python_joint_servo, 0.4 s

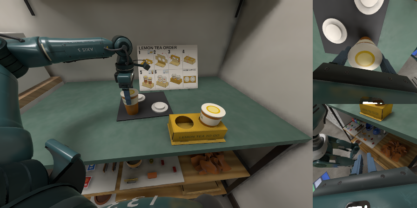R joints 110 109 -103 112 -39 85 -78, 292 -357 77, 10 82 -56, 99 -12 0, 14. L joints 132 58 -122 102 -70 90 -24, 439 315 101, 1 2 -100, -89 -46 -2, 80. Torso joints 275. Base. Head 24 36. Camera 109 35 359, 74 33 -59, 40 -91 0
right.servo_j([1.912, 1.904, -1.804, 1.963, -0.682, 1.490, -1.358])
right.gripper.move(0.014)
left.servo_j([2.300, 1.012, -2.135, 1.786, -1.219, 1.574, -0.425])
left.gripper.move(0.080)
torso.move(0.275)
base.move(0.000, 0.000, 0.000)
head.move(0.415, 0.629)

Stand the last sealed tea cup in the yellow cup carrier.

right.servo_j([1.912, 1.906, -1.804, 1.963, -0.682, 1.491, -1.359])
left.servo_j([2.321, 1.002, -2.116, 1.767, -1.199, 1.611, -0.429])
left.gripper.move(0.074)
